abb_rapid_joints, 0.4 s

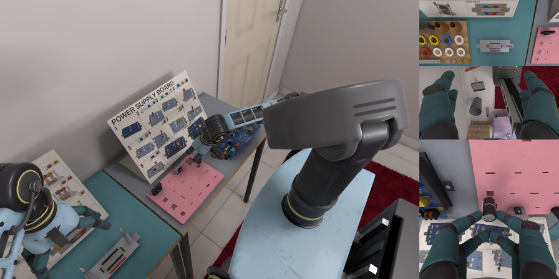R joints 57 60 -72 125 -131 79 154, 472 -202 87, 43 0 -90, -1 100 0, 19, tips 18 -17 130, 19 18 131, -19 6 127, -19 -7 127. L joints 126 69 -99 116 -67 107 -41, 384 282 319, 0 0 -100, 0 -100 0, 112, tips 19 66 131, 19 -66 131, -19 -66 131, -19 66 131. Torso joints 679. Base. Camera 70 247 814, 41 -55 -73, -79 -61 2
T_ROB_R: MoveAbsJ [57.4,60.0,-71.6,124.9,-131.4,78.8,153.8], vmax, fine, tool0;
T_ROB_R: g_MoveTo 19.1;
T_ROB_R: Set_thumb [18.3,-17.5,130.5];
T_ROB_R: Set_index [18.6,17.8,131.0];
T_ROB_R: Set_middle [-18.6,6.3,127.1];
T_ROB_R: Set_ring [-18.6,-6.6,127.1];
T_ROB_L: MoveAbsJ [125.9,69.1,-98.5,115.8,-67.1,106.8,-40.9], vmax, fine, tool0;
T_ROB_L: g_MoveTo 111.7;
T_ROB_L: Set_thumb [18.6,66.1,131.0];
T_ROB_L: Set_index [18.6,-66.1,131.0];
T_ROB_L: Set_middle [-18.6,-66.1,131.0];
T_ROB_L: Set_ring [-18.6,66.1,131.0];
Set_torso [679.2];
Set_base [0.0,0.0,0.0];

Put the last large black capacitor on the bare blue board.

T_ROB_R: MoveAbsJ [57.8,73.0,-66.3,122.2,-120.6,71.5,140.2], vmax, fine, tool0;
T_ROB_R: g_MoveTo 4.5;
T_ROB_R: Set_thumb [18.1,-7.3,127.0];
T_ROB_R: Set_index [18.6,0.8,124.4];
T_ROB_R: Set_middle [-18.6,2.4,125.5];
T_ROB_R: Set_ring [-18.6,-2.7,125.5];
Set_base [0.1,-0.1,0.0];
